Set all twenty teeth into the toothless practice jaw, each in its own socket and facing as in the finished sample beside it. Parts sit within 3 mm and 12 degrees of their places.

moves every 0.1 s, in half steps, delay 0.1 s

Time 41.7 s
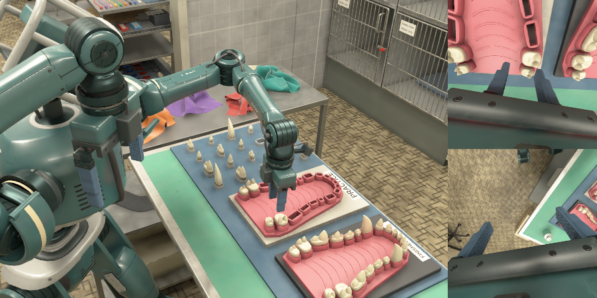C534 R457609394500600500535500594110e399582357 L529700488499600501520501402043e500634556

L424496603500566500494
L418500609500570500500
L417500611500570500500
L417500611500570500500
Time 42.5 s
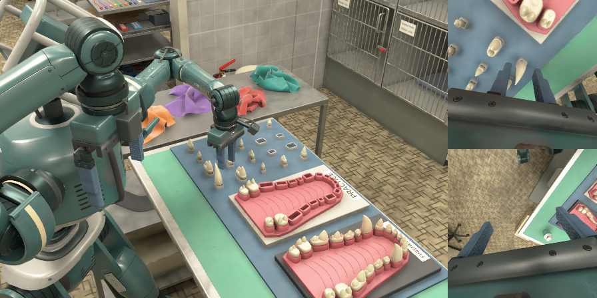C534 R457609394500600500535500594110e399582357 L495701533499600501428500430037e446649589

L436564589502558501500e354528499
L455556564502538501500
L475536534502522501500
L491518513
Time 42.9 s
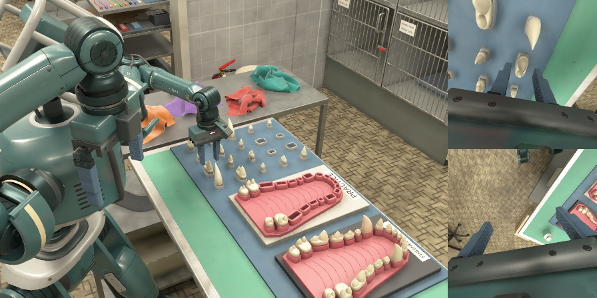C534 R457609394500600500535500594110e399582357 L484712547499600501411499455037e423652589

hold
hold
hold
L502510501
L502522501499500497500
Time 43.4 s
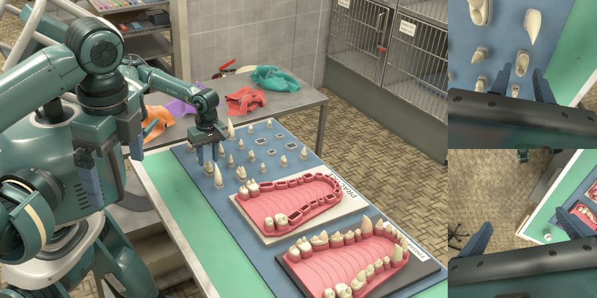C534 R457609394500600500535500594110e399582357 L484713548499600501410499456037e423652589

L502526501
L500524500
L500516500
L500508500500500500463
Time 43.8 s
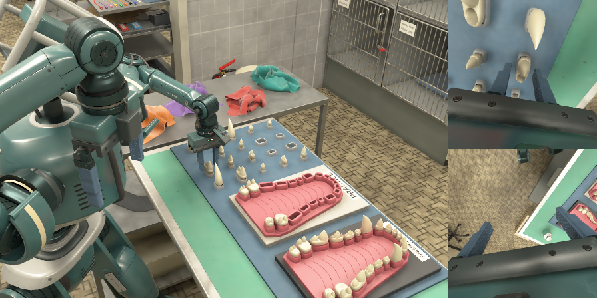C534 R457609394500600500535500594110e399582357 L484718548500600501410500456037e423651589

hold
hold
hold
hold
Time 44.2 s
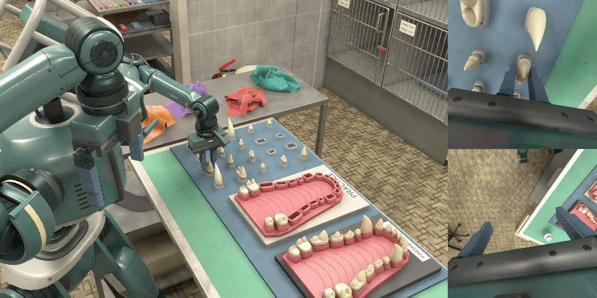C534 R457609394500600500535500594110e399582357 L484719548500600501410500456020e423651589

hold
L500498500
L500488500
L500472500e494506498
L500444500e492510497
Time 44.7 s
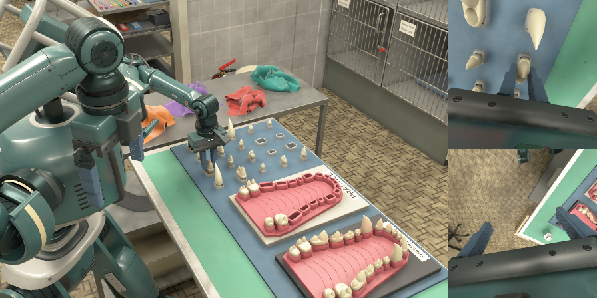C534 R457609394500600500535500594110e399582357 L484716548500600501410500456020e423652589

L505420496500494500500e506508499
L524414482502478501500e546502507
L548422467499460502500
L575448452499438502500
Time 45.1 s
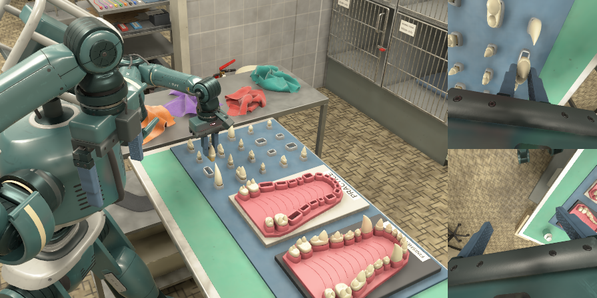C534 R457609394500600500535500594110e399582357 L489699544500600501418500442020e431652590

L593476439500422500500
L600494432500414500500
L603500432500410500500
L602502433500410500500
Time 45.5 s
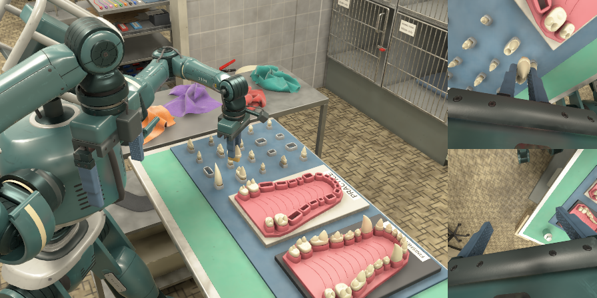C534 R457609394500600500535500594110e399582357 L510696531499600502465501406020e461644586

L597506437499416497500
L579526449499432497500
L555546464499452497500
L529550481501474498500
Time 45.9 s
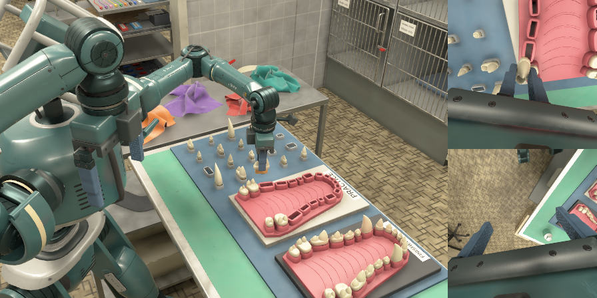C534 R457609394500600500535500594110e399582357 L526701520499600502513502401020e479641577

L511538495500490500500e511498491
L503520502
hold
hold
